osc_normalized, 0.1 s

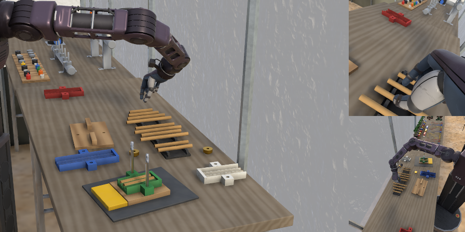R 334 -451 97, -19 33 -93, 86 51 0, 10, tips 13 23 105, 13 55 106, 5 36 62, -8 34 56, -18 32 50. Base. Camera -1363 -697 676, 93 8 -35, 9 -100 2

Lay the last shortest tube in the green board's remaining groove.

[0.126, 0.007, -0.046, 0.016, 0.005, -0.030, 0.76, 0.000, 0.000, 0.000, 0.000, 0.000, 0.000, 0.000, 0.000, 0.000, 0.000, 0.000, 0.000, 0.000, 0.000, 0.000, 0.000, 0.000, 0.000]
